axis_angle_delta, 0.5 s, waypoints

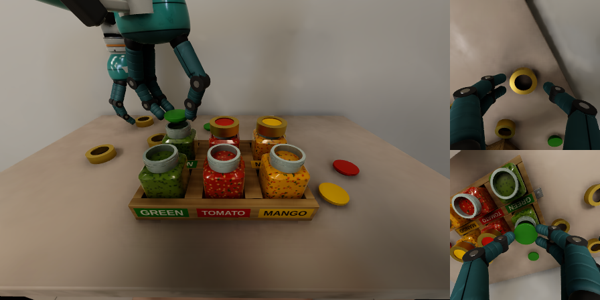R 430 77 111, 5 -5 -100, 37 93 -3, 33, tips 0 -25 145, 12 25 146, -12 24 146. L 615 238 32, 0 0 -100, 80 -61 0, 61, tips 0 39 146, 12 -39 147, -12 -39 147. Base. Head 0 35. Camera 196 0 194, 82 0 -57, 0 -100 0

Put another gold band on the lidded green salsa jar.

right position: -0.3 0.1 -1.4; rotation: -0.97 -0.24 0.01 1.0; gripper: 1.9; thumb: 0.0 0.2 -0.1; index: 0.0 -0.3 0.0; middle: 0.0 -0.2 0.0
left position: -0.1 0.0 -1.4; rotation: -0.32 -0.90 -0.30 0.1; gripper: 4.3; thumb: 0.0 -1.0 0.0; index: 0.0 1.0 0.0; middle: 0.0 0.9 0.0
base: 0.0 0.0 0.0
